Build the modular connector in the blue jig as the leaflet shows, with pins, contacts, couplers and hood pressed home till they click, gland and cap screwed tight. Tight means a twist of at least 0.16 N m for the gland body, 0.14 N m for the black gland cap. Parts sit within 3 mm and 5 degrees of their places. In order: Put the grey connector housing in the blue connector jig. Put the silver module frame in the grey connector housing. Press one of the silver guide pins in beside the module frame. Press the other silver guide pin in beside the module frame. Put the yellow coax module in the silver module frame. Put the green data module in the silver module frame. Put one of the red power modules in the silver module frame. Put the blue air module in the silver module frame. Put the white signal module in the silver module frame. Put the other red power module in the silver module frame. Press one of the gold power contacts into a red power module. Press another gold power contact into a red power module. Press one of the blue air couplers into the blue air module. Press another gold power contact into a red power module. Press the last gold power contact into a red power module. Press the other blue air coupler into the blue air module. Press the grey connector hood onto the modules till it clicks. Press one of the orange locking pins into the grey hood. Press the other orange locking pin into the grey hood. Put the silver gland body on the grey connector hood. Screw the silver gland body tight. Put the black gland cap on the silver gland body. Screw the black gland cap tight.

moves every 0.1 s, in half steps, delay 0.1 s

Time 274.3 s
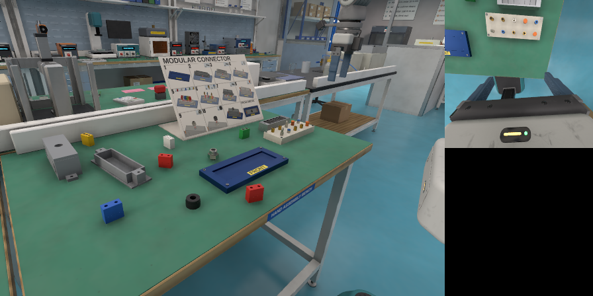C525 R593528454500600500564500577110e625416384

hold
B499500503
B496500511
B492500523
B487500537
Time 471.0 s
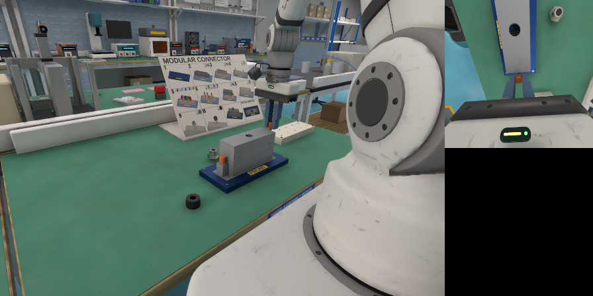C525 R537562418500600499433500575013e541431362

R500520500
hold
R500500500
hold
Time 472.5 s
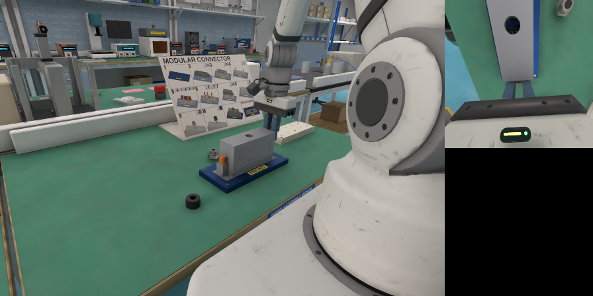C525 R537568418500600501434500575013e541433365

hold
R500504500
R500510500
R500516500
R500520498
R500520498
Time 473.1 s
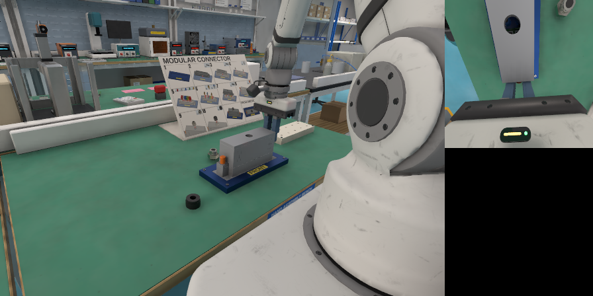C525 R537570418500600501434500575013e541434366

R500520498
R500522500498500500500
R500520500
hold
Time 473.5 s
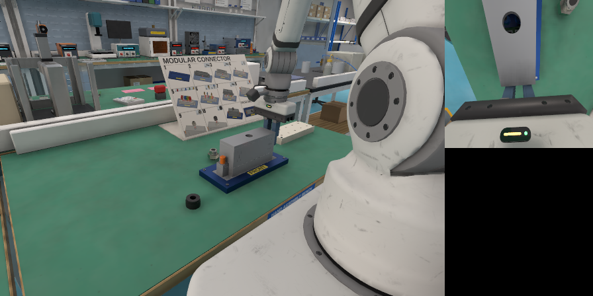C525 R537572418500600500434499575013e541435368

hold
R500510498
R500506498500500500510
R500504498
hold
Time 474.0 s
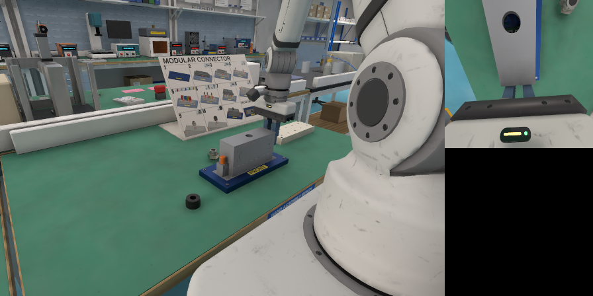C525 R537572418500600500434499575019e541436368

hold
hold
R500490500
R500480500
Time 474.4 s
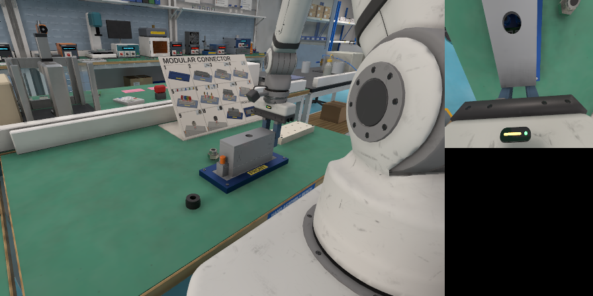C525 R537571418500600500434499575023e541435367

R500470500
R500464500
R500448502
R498432500500504500500
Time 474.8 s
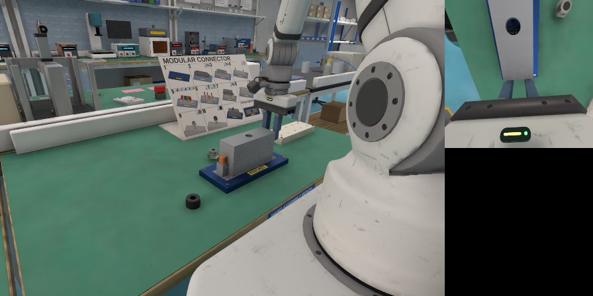C525 R537564418500600500434499575023e541431362

R481430498500518500500
R460444496500534500521
R444466498498548500500
R438484499498554500500
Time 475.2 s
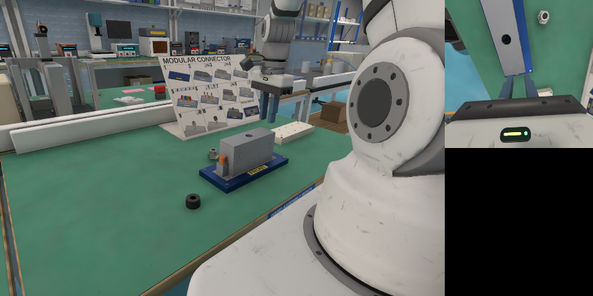C525 R530552418500600500451499587025e538426354

R436496499500556500500
R436500495500556500500
R436500495500556500500
R438500497500556500500
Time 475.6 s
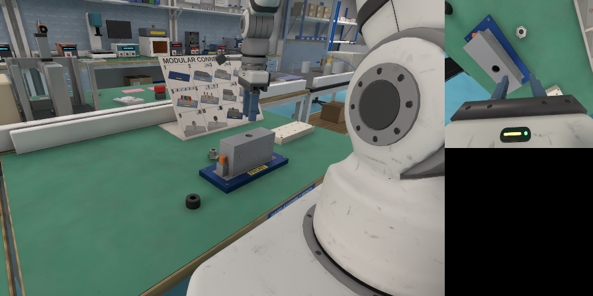C525 R517552417500600500490500599044e532426354

R438500497500554500500
R438500497500554502500
R440504496500554502500
R444510496500552500500
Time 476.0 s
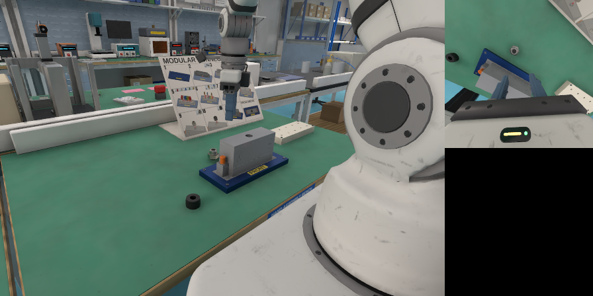C525 R504552417500600501528499596044e526428354

R450524496500544500500
R458538497500534502500
R477552499500520502500
R492560500
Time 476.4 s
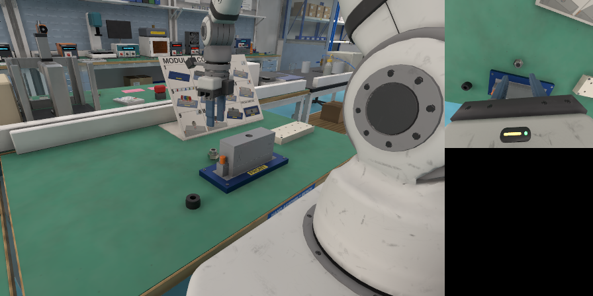C525 R495559416500600501551499586044e520432358

R500566500500502500500
R500564500
R500550500
R502534500
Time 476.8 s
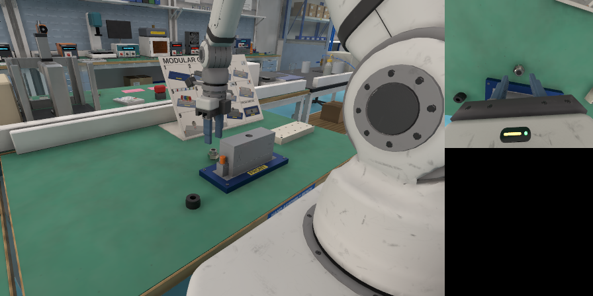C525 R495573416500600501552499585044e517438365

R502516500
R500506500
hold
hold
R500506500
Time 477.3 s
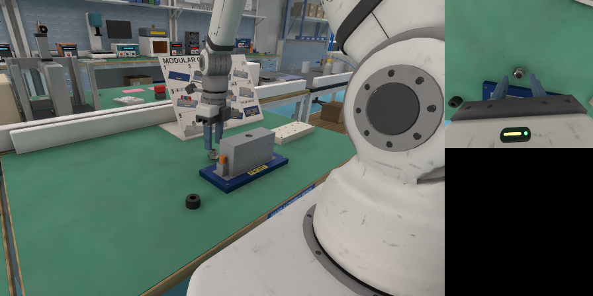C525 R495574416500600501552499585044e517440367

R500514500
R500528500
R500536500
R500532500
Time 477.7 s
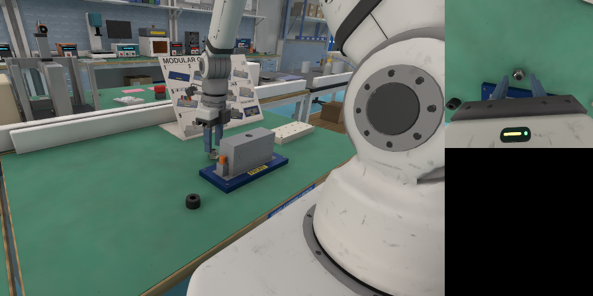C525 R495578416500600501552499585044e516443369

R500520500
R502510498
hold
R500500500
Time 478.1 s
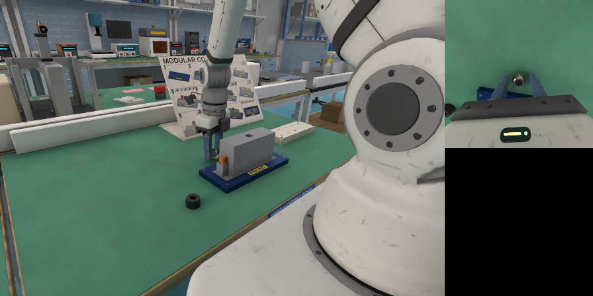C525 R495582416500600501552499585044e515445371

R500498500500500500460
R500500500500500500460
R500500500500500500460
hold
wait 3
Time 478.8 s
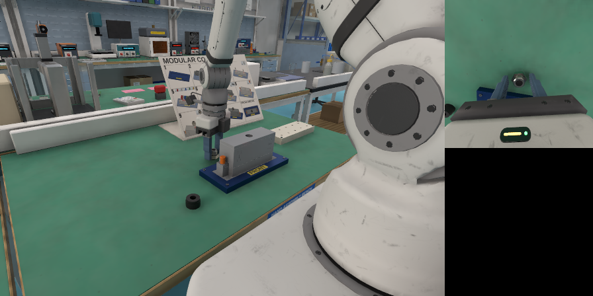C525 R495582416500600501552499585040e515445371

R500498500500500500464
hold
hold
R500500500
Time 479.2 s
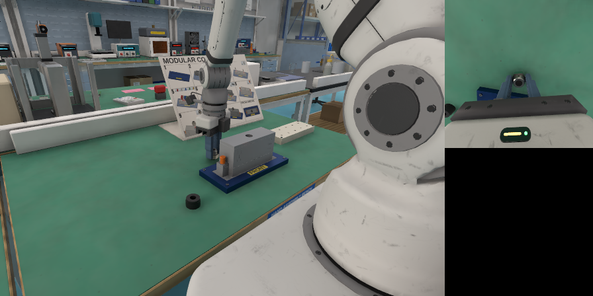C525 R495582416500600501552499585028e515445371

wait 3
R500488500
R500472500
R500446500
R502426500
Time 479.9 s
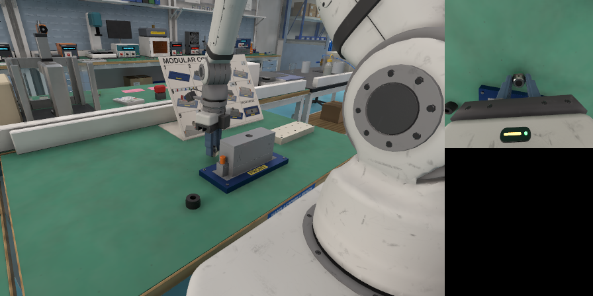C525 R495577416500600501552499585028e516441368

R502404500
R502396500498498500500
R505402497498488500500
R511418494500474500500
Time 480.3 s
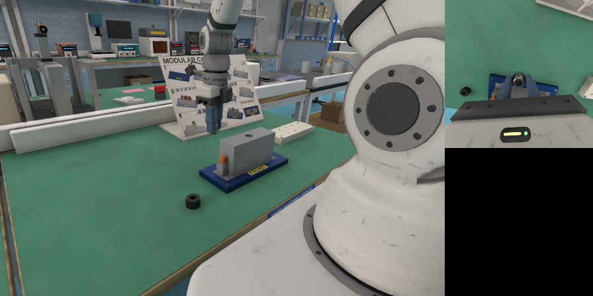C525 R496554416499600501547500588028e521431357

R518448490500460500500
R526478486500448500500
R527496484500442498500
R527500484500442498500
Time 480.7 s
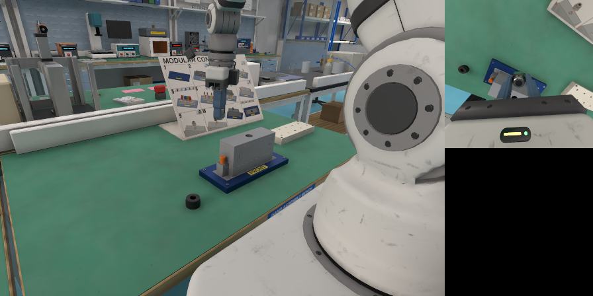C525 R500550413499600501517500599028e525426351

R527500484500442500500
R528500486500442500500
R527500484502440500500
R527498484502440500500
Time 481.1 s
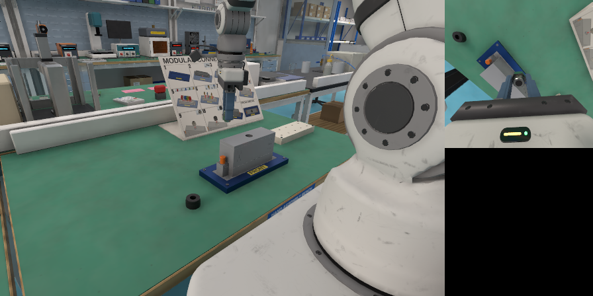C525 R506550410500600501475499597028e528424349

R529498484500442500500
R528500486500442498500
R527500484500442498500
R527498484500442500500
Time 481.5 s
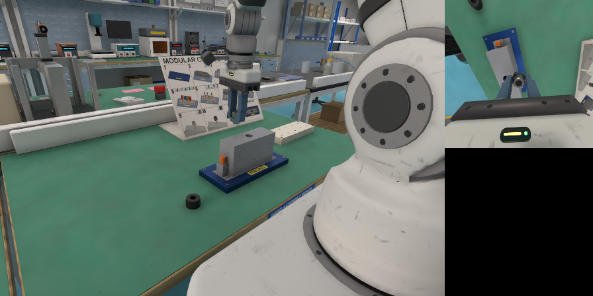C525 R512550407500600501437499578028e531422347

R529498484500442500500
R528502486500442500500
R524508487500444498500
R522516487500452498500
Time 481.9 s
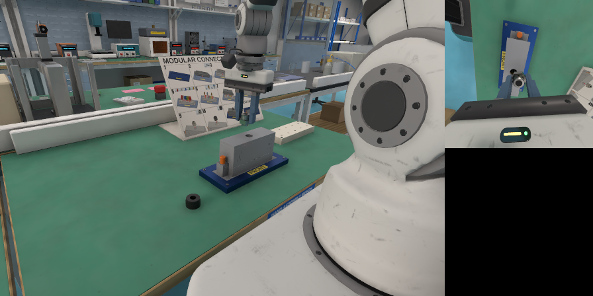C525 R517551404500600501411500546028e533421345

R514524491500468500500
R507526496500484500500
R502518500
hold
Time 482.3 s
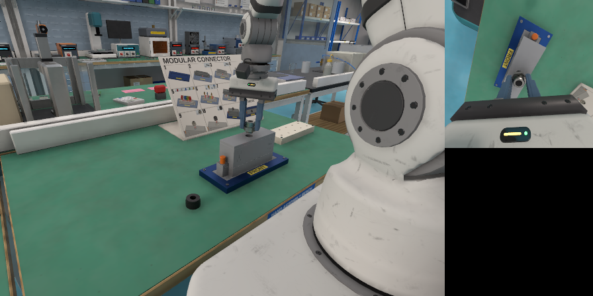C525 R519555403500600501405500532028e533423348

hold
hold
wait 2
R502502500
R502506500
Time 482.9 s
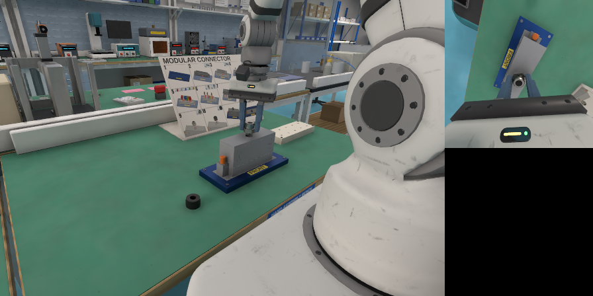C525 R519555403500600501405500532028e533423348

R500508500
R500508500502500500500
R500508500
R500500500500500500500
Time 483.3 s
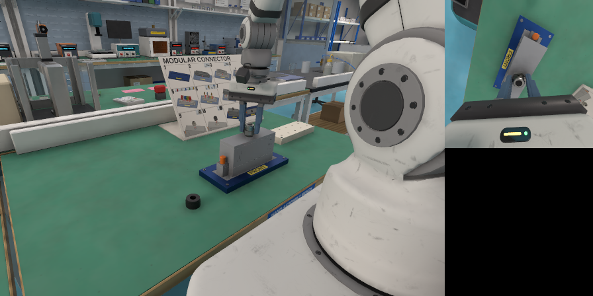C525 R519557403500600501405500532028e533423349

hold
hold
hold
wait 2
R500500500500508500500
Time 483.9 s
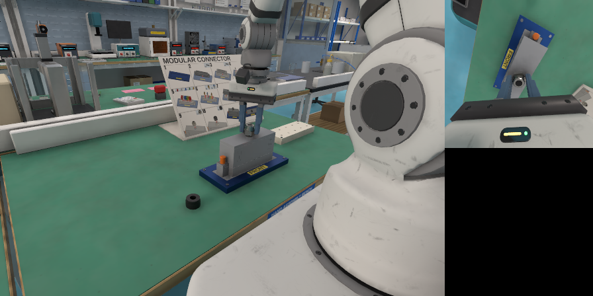C525 R519557403500600501405500532028e533423349

R500500500500544502500
R500500500500582502500
R500500500500604502500
R500500500502608502500
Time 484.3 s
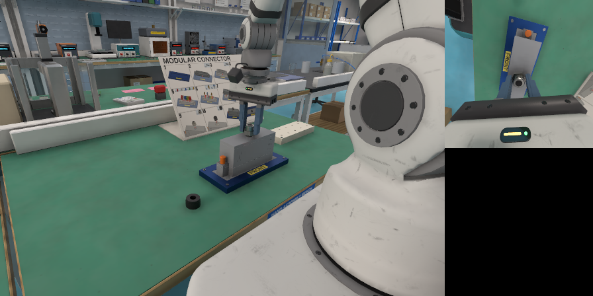C525 R519557403500600501425500566028e533423349

R500500500502608502500
R500500500502608502500
R500500500502610502500
R500500500502610502500
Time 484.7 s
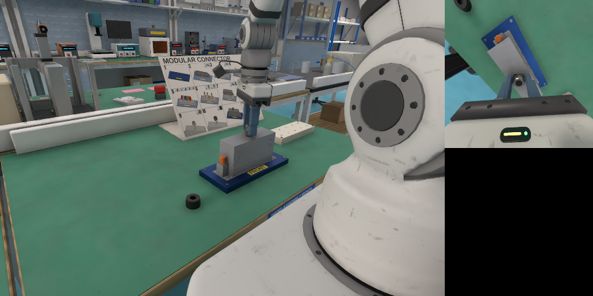C525 R519557403501600501492499600028e533423349

R500500500502608502500
R500500500502608502500
R500500500502610502500
R500500500502610502500
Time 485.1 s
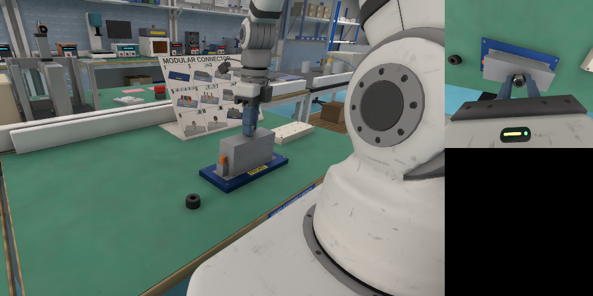C525 R519557403500600501565499576028e533423349

R500500500502608502500
R500500498502608502500
R500500498502608502500
R500500500502610502500
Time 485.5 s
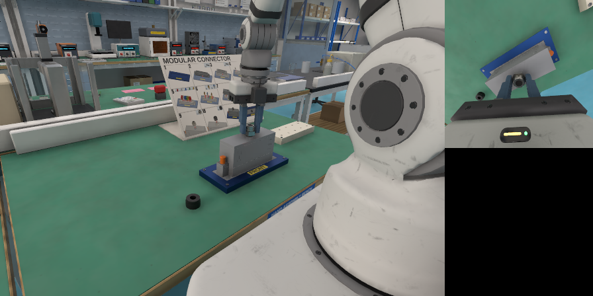C525 R519557403500600501600500508028e533423349

R500500500500610502500
R500500500500608502500
R500500498502608502500
R500500498502610502500
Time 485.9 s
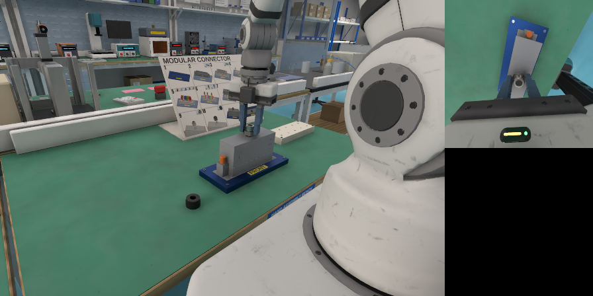C525 R519557403500600501577500436028e533423349

R500500500502610502500
R500500500500608502500
R500500500502608502500
R500500500502604502500
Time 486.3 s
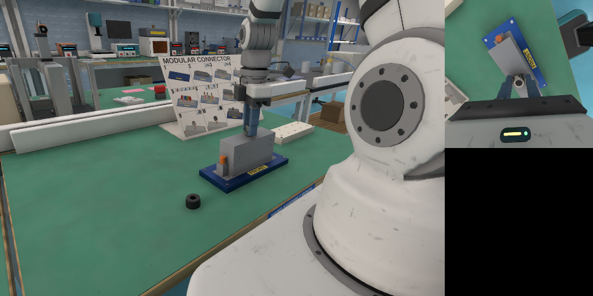C525 R519557403501600501500501400028e533423349

R500500500502580502500
R500500500502554502500
R500500500502540502500
R500500500502536502500
